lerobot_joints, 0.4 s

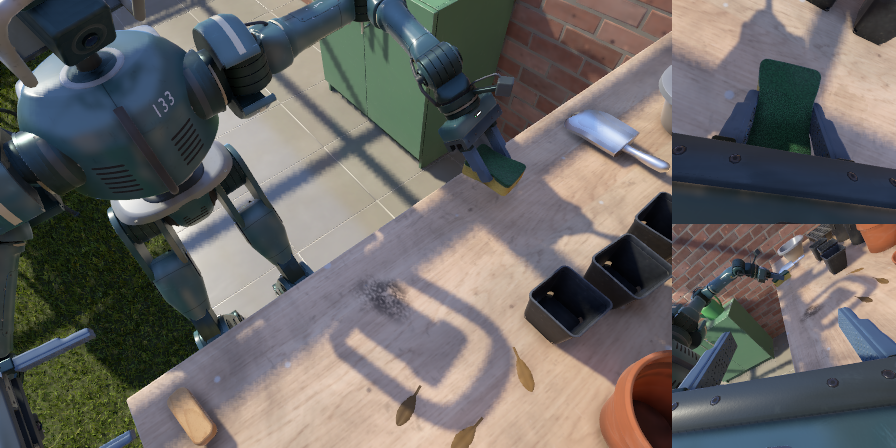R joints 47 34 -6 95 -64 88 -22, 473 -169 247, 4 99 -16, 94 -9 -32, 110. L joints 97 100 -94 116 -112 55 34, 449 505 89, 67 14 -73, 20 -98 0, 52. Torso joints 337. Camera 722 26 688, -49 24 -84, 57 81 -10
{"right_j1.pos": 47.0, "right_j2.pos": 34.3, "right_j3.pos": -5.7, "right_j4.pos": 94.9, "right_j5.pos": -64.0, "right_j6.pos": 88.0, "right_j7.pos": -22.5, "right_grip.pos": 100, "left_j1.pos": 96.6, "left_j2.pos": 100.0, "left_j3.pos": -93.9, "left_j4.pos": 115.6, "left_j5.pos": -112.3, "left_j6.pos": 55.3, "left_j7.pos": 34.0, "left_grip.pos": 48, "t1.pos": 336.7}

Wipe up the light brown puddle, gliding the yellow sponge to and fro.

{"done": true}
